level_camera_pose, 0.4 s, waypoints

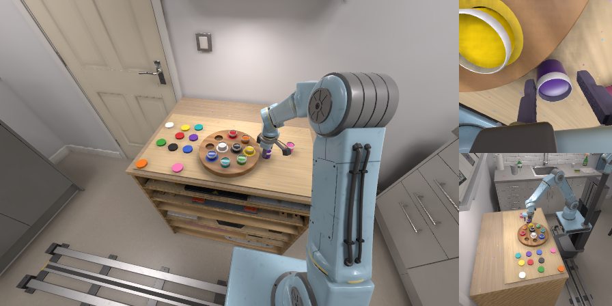R 157 540 501, 1 100 0, 58 -1 81, 51. Base. Camera 582, 0 73 69, 100 0 0
R539635375501600500558499581051 B500500500

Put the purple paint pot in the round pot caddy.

R539635375501600500558499581011
